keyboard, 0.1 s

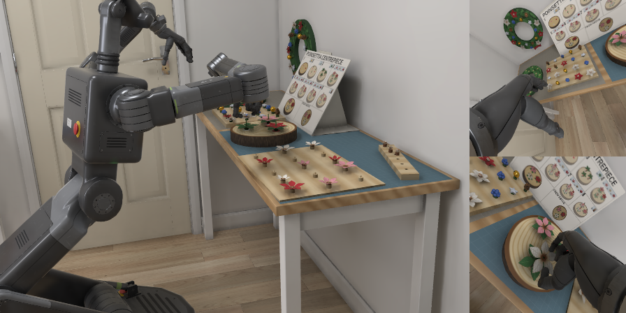R 25 419 1758, 1 100 -5, 88 2 48, 23, tips 16 20 107, 17 73 107, 6 44 67, -10 41 60, -21 40 54. L -243 237 2045, 0 100 0, -85 0 -52, 96, tips 15 12 123, 21 -106 124, 4 -106 125, -13 -107 122, -28 -104 102. Base. Camera 501, -2 30 95, 100 5 0

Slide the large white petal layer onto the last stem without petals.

R> f2 x15
